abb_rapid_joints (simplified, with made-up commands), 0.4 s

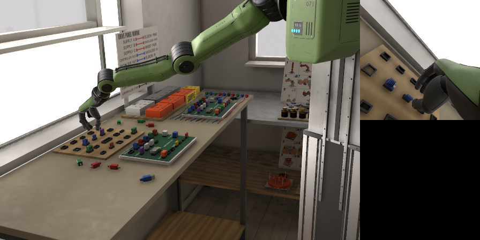R joints 39 41 32 -54 32, 498 -670 61, -20 -13 -97, 52 -85 0, 20, tips 15 29 124, 23 64 125, 7 64 125, -10 40 66. Torso joints 862. Base. Camera 1061 755 545, -54 -79 -30, -82 57 -4
MoveAbsJ [38.6,41.4,32.4,-53.7,32.5], v10, fine, tool0;
g_MoveTo 20.0;
Set_thumb [15.0,29.1,124.2];
Set_index [23.2,64.1,124.8];
Set_middle [6.9,64.1,125.5];
Set_ring [-9.9,40.4,65.7];
Set_torso [861.9];
Set_base [0.0,0.0,0.0];

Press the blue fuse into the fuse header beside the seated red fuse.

MoveAbsJ [38.7,41.5,32.6,-54.1,32.4], v10, fine, tool0;
g_MoveTo 20.1;
Set_thumb [15.3,28.4,124.2];
Set_middle [6.9,64.0,125.5];
Set_ring [-9.9,40.4,65.8];
Set_torso [847.9];
Set_base [0.1,0.0,0.0];
